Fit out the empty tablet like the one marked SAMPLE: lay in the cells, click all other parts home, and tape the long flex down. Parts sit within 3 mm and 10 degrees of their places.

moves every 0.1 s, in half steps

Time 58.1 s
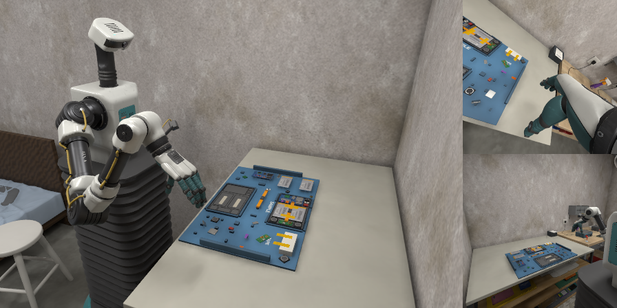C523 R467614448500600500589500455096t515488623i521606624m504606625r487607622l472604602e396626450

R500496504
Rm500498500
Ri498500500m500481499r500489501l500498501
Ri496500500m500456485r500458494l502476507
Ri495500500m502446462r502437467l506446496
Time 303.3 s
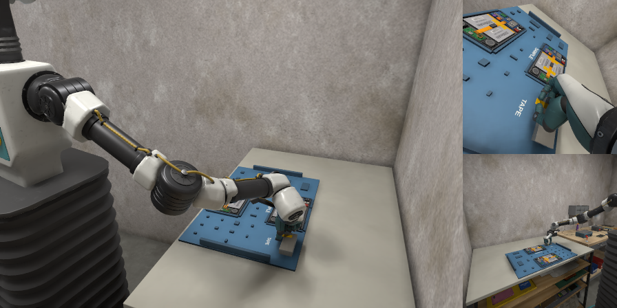C523 R538661462489599504536500593002t517534606i518557608m506544572r491540564l479539558e467585409

R496478502i500499499m500500499r499500500l501500500
R487476511t500502499i500498499r499500498l501500498
R474478526
R455484545
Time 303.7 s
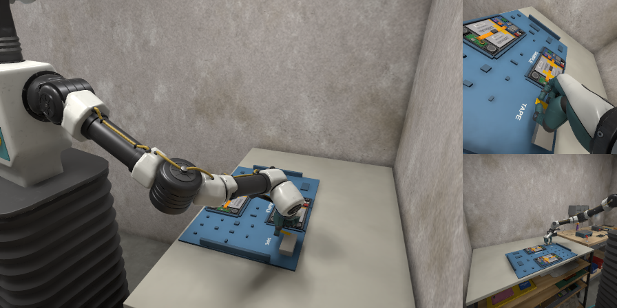C523 R536657464489599504536500593002t517534606i518557608m506544571r490540563l479539557e468582405

R440492562m500500499
R423496581
R410498595
R405496602
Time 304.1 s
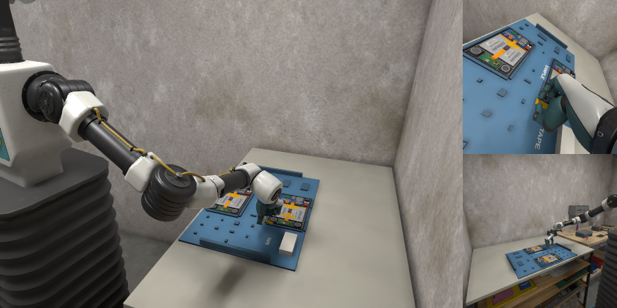C523 R523656479489599504536500593001t517534606i518557608m506544570r490540563l479539557e464585402

R405496604
R407496604
R407500600
R418506589
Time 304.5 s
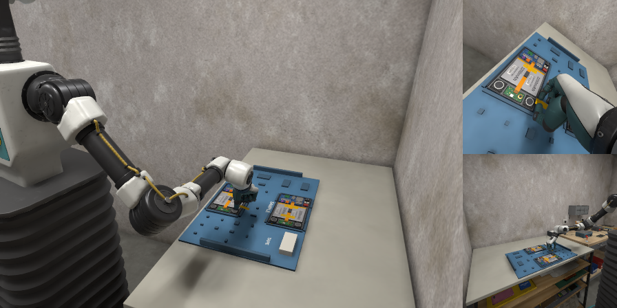C523 R504656500489599504536500593001t517534606i518557608m506544570r490540563l479539557e453603411

R429514578
R448516557
R464514538
R483506519
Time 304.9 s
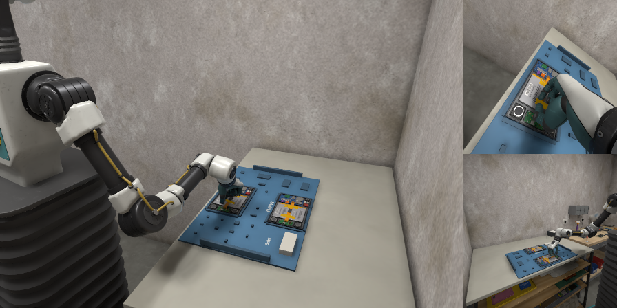C523 R493659512489599504536500593001t517534606i518557608m506544570r490540563l479539557e442615424

R494502506
hold
hold
hold
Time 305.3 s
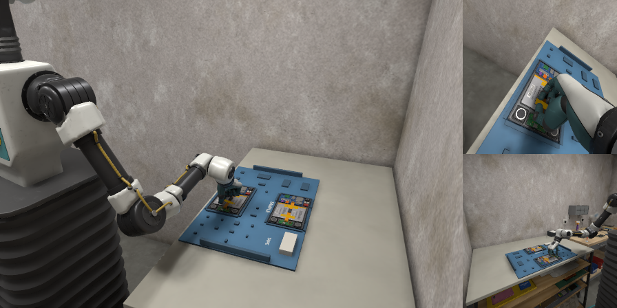C523 R492660513489599504536500593001t517534606i518557608m506544570r490540563l479539557e441615425

hold
hold
hold
R500498500
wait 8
R498502500
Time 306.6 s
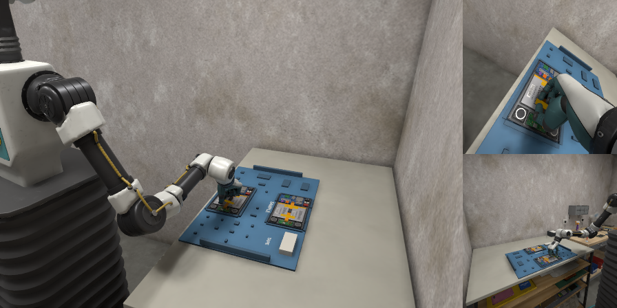C523 R492660513489599504536500593001t517534606i518557608m506544570r490540563l479539557e441615425

R498506500
R498508500500502500500
R498508500
R498506500
